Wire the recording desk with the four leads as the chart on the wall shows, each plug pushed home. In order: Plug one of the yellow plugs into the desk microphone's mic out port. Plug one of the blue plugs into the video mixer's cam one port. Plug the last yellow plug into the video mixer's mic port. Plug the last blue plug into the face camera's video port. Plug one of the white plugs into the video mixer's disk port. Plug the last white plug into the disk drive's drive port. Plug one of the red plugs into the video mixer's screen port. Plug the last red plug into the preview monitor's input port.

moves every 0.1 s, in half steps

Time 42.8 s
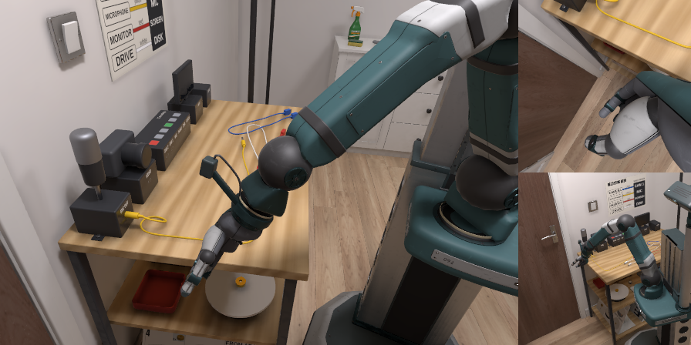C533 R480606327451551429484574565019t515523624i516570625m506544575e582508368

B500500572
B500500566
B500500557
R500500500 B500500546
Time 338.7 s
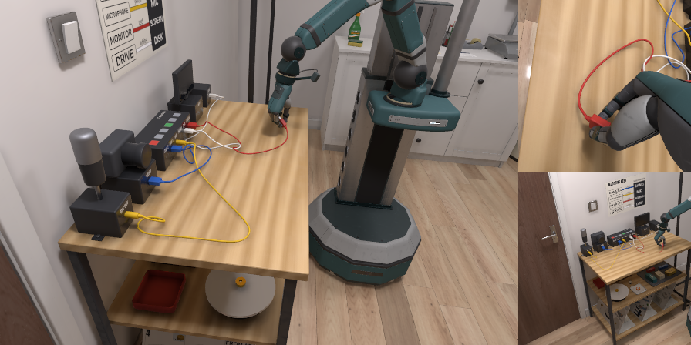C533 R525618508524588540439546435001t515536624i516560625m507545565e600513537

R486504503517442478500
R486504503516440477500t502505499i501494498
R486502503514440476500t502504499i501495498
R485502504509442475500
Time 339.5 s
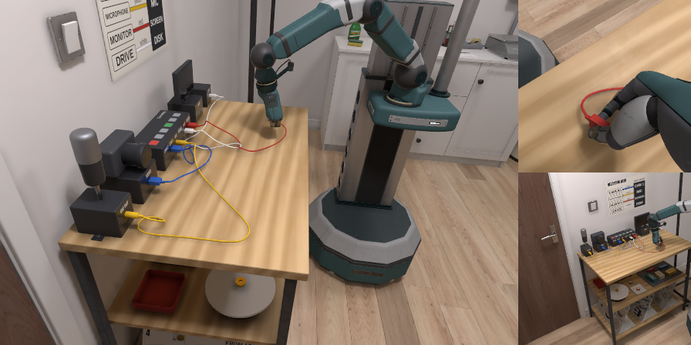C533 R519619512505575566527562427001t516536624i516560625m507545565e583530529

R487502508497444469500t500505498i500495499m500500499
R487502508493444467500
R486502507492446466500t501506498i501494498
R485500504489448466500t501507498i501492498
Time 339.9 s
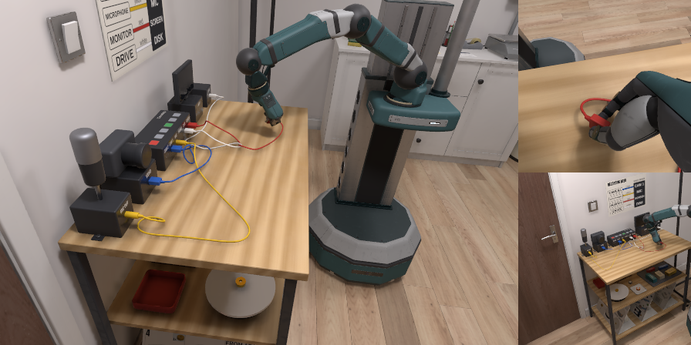C533 R515619513497579562568547443001t516536624i516560625m507545564e575540527

R487500506486448464500t501508498i501491497m500500499
R486500507483450464500t501509497i502490497
R486504507482456466500t501511496i502489496
R491516503486470474500i502488496
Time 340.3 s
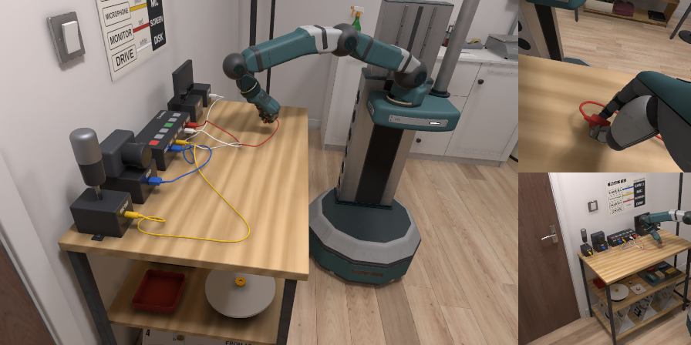C533 R512620515498587550592521467000t516537624i516559625m507545563e568554526

R494530501492482483500
R498536499496492492500t501509498i501490497
R499532497t501505499i501494498
R501518498t500502499i500498499
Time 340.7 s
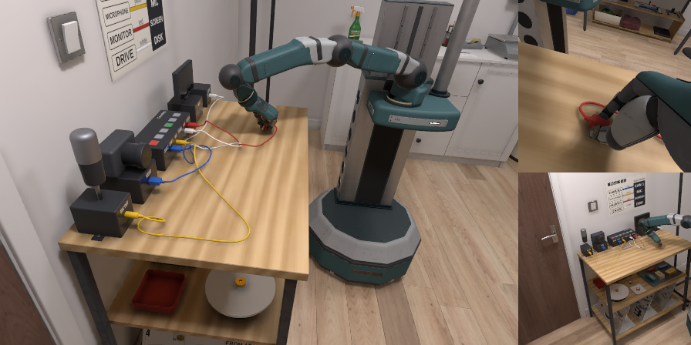C533 R511626515500588548595515472001t516536624i516559625m507545563e566562526

R501506498t500499500i500501500
Rt500497500i500503500
Rt500495500i500505500
Rt500490500i500509500m500500502
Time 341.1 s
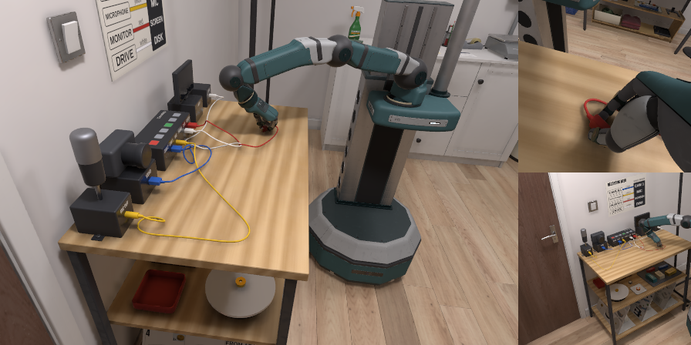C533 R511627515500588548595515472007t515532624i516563625m507545563e566562525

Ri500507500m500499507
Ri500504500m499500507
R500500500500500500500m499500506
Ri499501500m500500505
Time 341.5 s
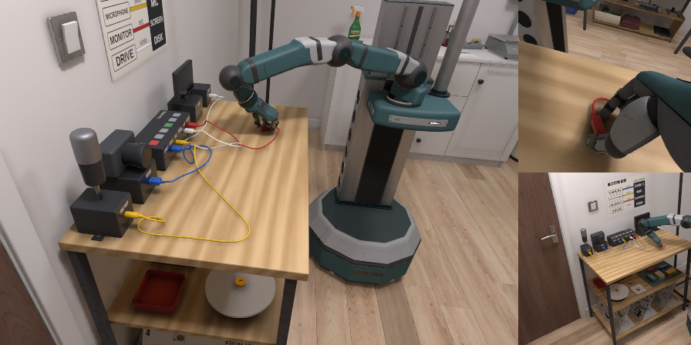C533 R511627515500588548595515472016t515525624i516569625m506544571e566562525

R500498500
R499480494m500500502
R498458489499498504500m500500501
R488440485494498516500i500499500
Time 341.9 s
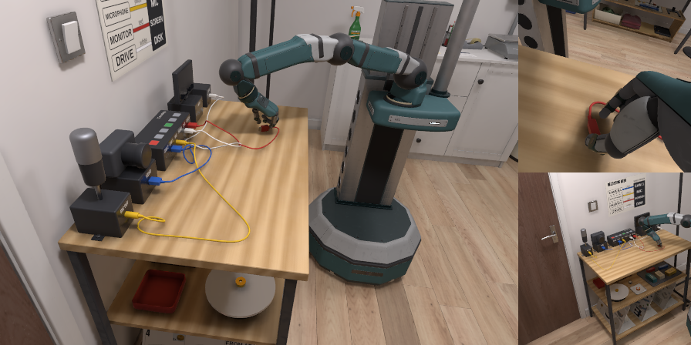C533 R511621513498588547594517472017t515525624i515570625m506544573e566561525

R478430486489498527500m500500501
R479440488491500525500
R484456492492500519500
R491478496495500511500
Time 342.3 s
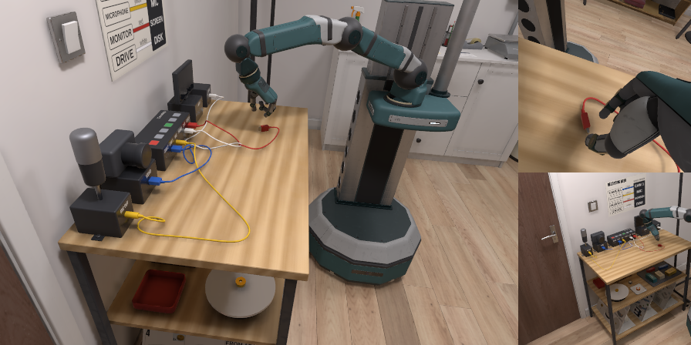C533 R506610511483589541591531471016t515525624i515569625m506543574e571549526

hold
R500498500
hold
R500500500500502500500t500499500i500501500
R503502499503510507500
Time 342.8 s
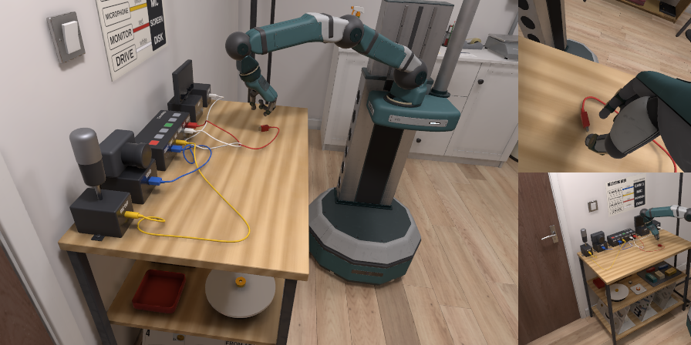C533 R506609511482589541590532471017t515525624i515569625m506543574e571548526

R504504501504520515500
R508504503506534523500
R509506504506548531500
R511508505506558535500
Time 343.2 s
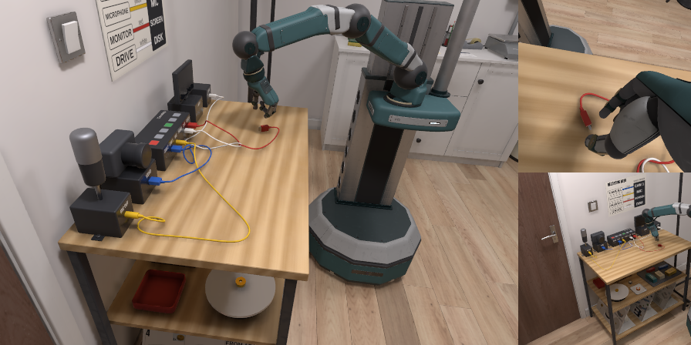C533 R507610511479584550575546452018t515524624i515570625m506544574e576539528

R511508505503562536500
R510508507498566535500
R509508508494568534500
R509506508492566533500
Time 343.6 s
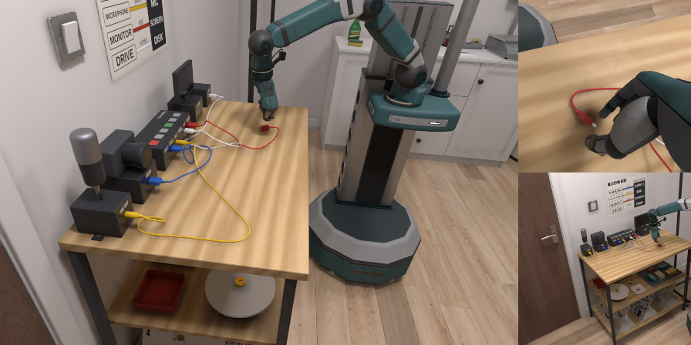C533 R510612513485580559530560426018t515524624i515570625m506544574e585527532

R509506508489566531500
R509506508486568529500
R510506507481568528500
R510504507477566528500
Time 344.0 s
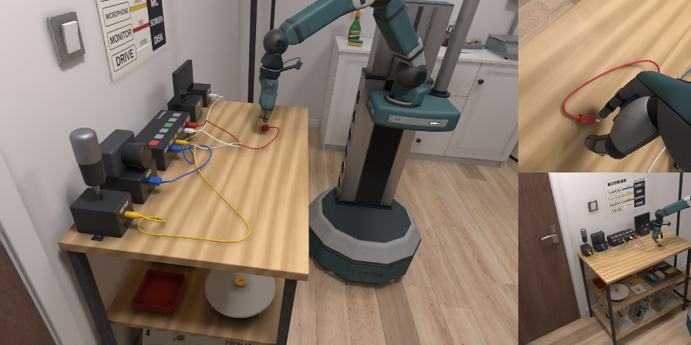C533 R512614514496584555478553418018t515524624i515570625m506544574e593518537

R511504509475566527500
R511504509472566524500
R512506508467564524500
R513506509466562523500
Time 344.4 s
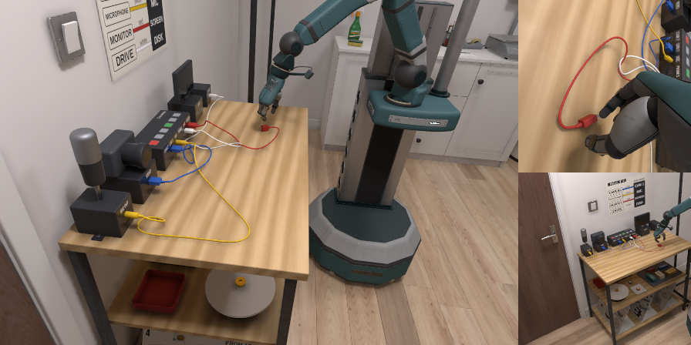C533 R514615516502593536432528432018t515524624i515570625m506544574e602511541

R514506512463560523500
R513506513458560523500
R513506513457558522500
R513508513454554522500
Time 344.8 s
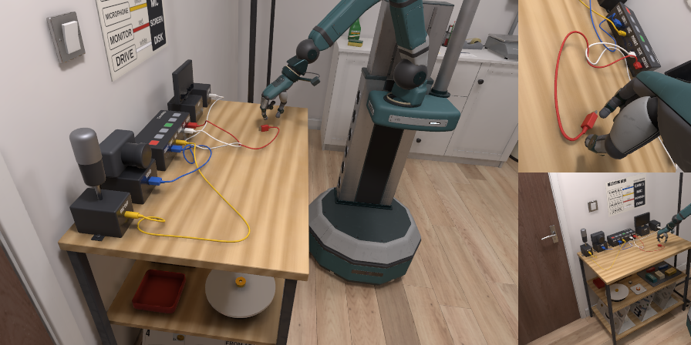C533 R517617517496600507407499464018t515524624i515570625m506544574e610507545

R514510514451552520500
R516510513448550520500
R516510513445548521500
R516512516442544522500
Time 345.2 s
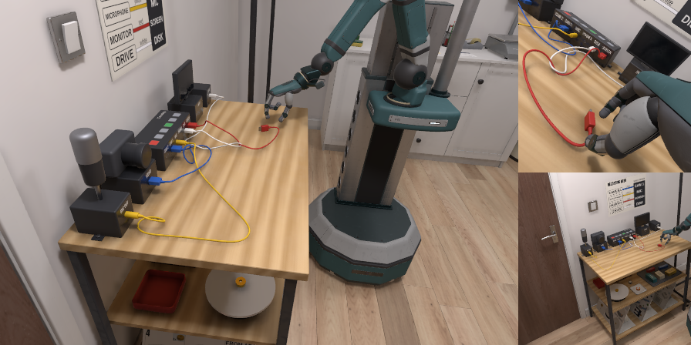C533 R520618518478594474403478505018t515524624i515570625m506544574e612506546

R516514516441540520500
R516516513438536521500
R516516513436532520500
R514516512440526518500
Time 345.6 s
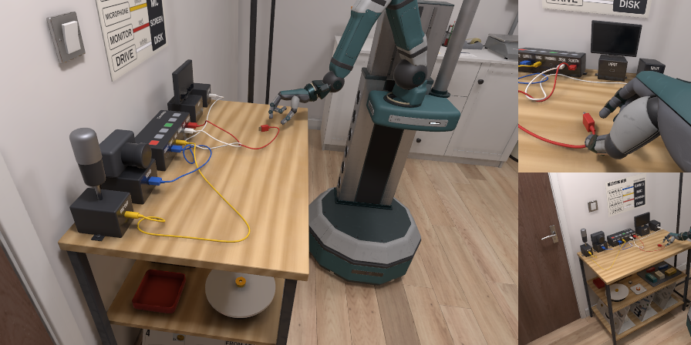C533 R522620520454570445413476542018t515524624i515570625m506544574e603510546

R511514509446520517500
R508512506459514514500
R505508503473508508500
R502504501485504504500
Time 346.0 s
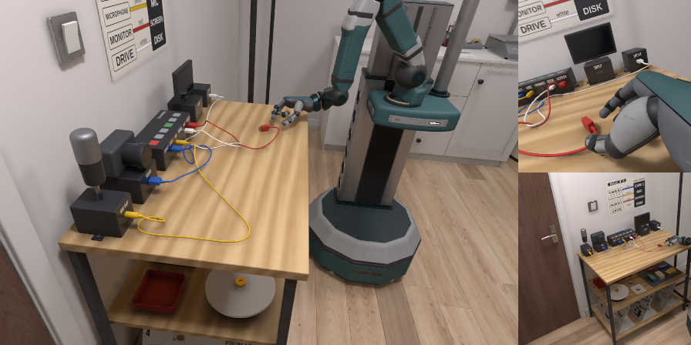C533 R524621521442546433420483558018t515524624i515570625m506544574e592518544

hold
hold
hold
R484500499
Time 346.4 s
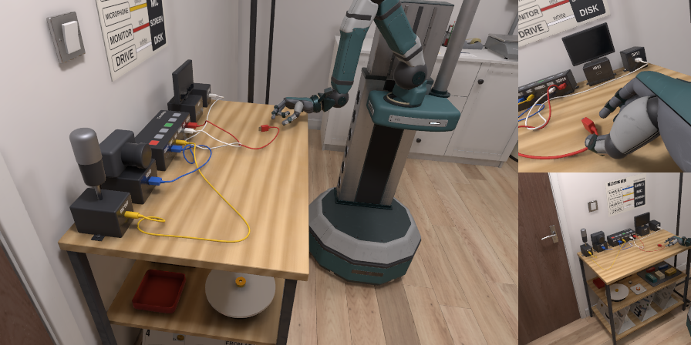C533 R524622521441544432421484559018t515524624i515570625m506544574e591518544

R466502497
R456504494
R455508492
R463516490
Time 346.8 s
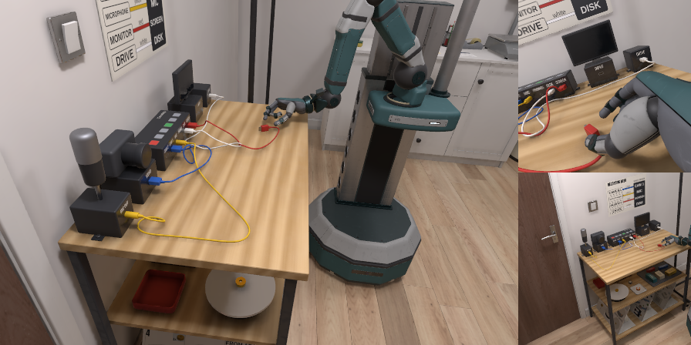C533 R516623520441544433421484559018t515524624i515570625m506544574e588521543

R475522491
R485522490500498500500
R491520492
R496512495
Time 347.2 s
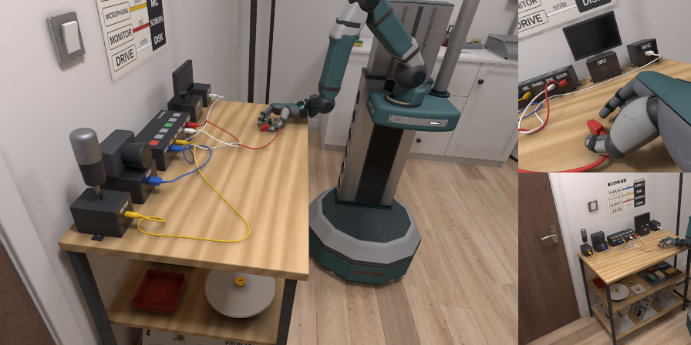C533 R512627518442544432420484558018t515524624i515570625m506544574e584525542

hold
hold
Rt499504500i500496500
hold
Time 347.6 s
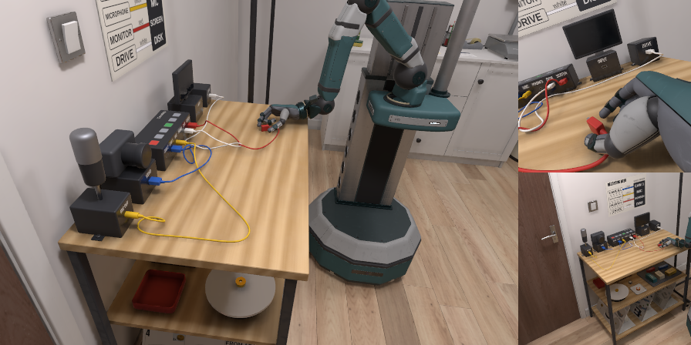C533 R512628517442544432420484558017t516525624i515569625m506544574e583525542

Ri500496500
Rt499503500i500496500
Rt499503500i500496500
Ri500496500
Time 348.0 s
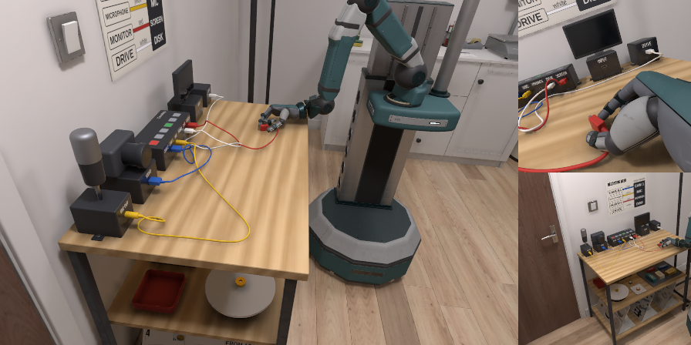C533 R512628517442544432420484558010t516529624i515564625m506544574e583525542

Rt499503500i500496500
Rt499503500i500496500
Rt499503500i500496500
Rt500503500i501495500
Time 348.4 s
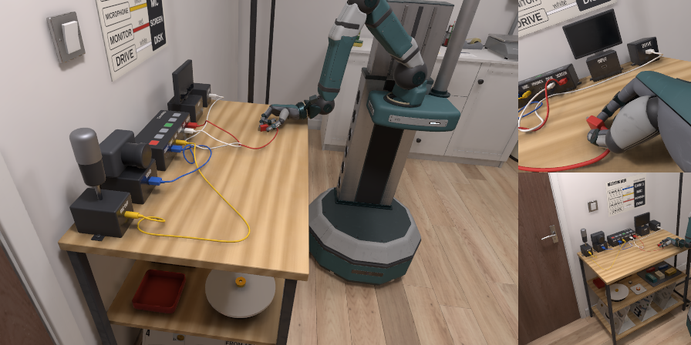C533 R512628517442544432420484558005t516532624i515560626m506544574e583525542

Rt499500500i500499500
Rt500505499i501494498m500500499
Rt500509498i501491497m500500497
Rt501510497i502490496
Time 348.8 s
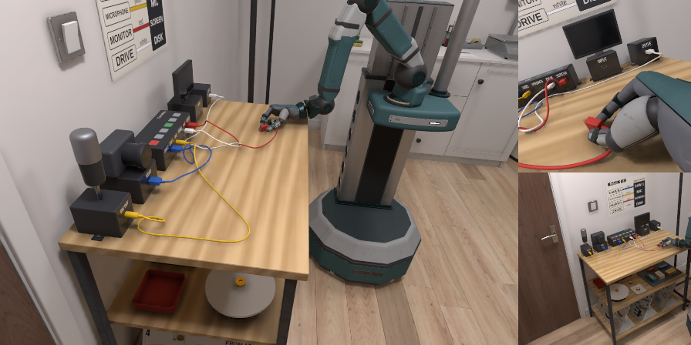C533 R512628517442544432420484558002t515533624i516558625m506544573e583525542

Rt500508498i501492498m500500497
Rt500504499i500496499m500500497
R500498500i500496499m500500497
R500484500i501495498m500500497
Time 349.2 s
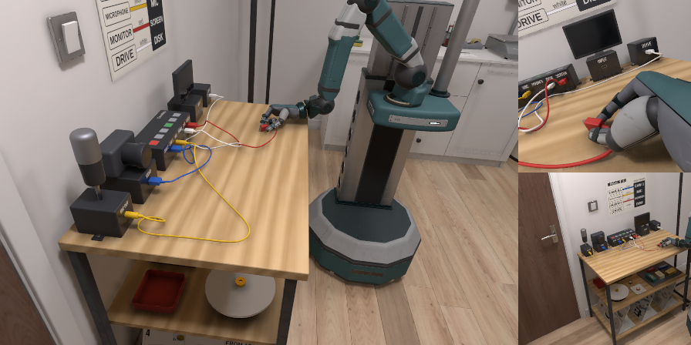C533 R512627517442544432420484558002t515534624i516558625m507544569e584525542

R500468500498500499500t501505499m500500497
R500460500488504489500m500500497
R499458502478508478500
R499458502468512469500
